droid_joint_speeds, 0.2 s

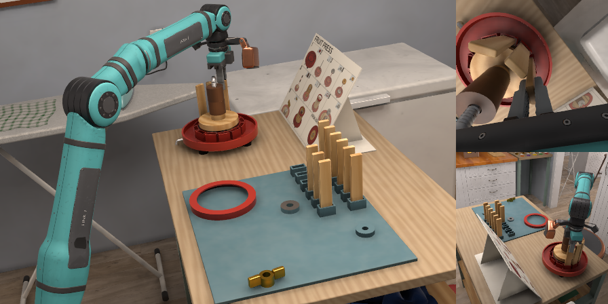R joints -49 22 64 0 93 73, 601 610 164, 0 0 -100, 41 91 0, 10. Base. Camera 486 -1265 820, 5 90 -43, 99 -11 -11

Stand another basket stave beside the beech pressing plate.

[0.00, 0.01, 0.00, 0.00, 0.00, 0.00, 1.00, 0.000, 0.000, 0.00]
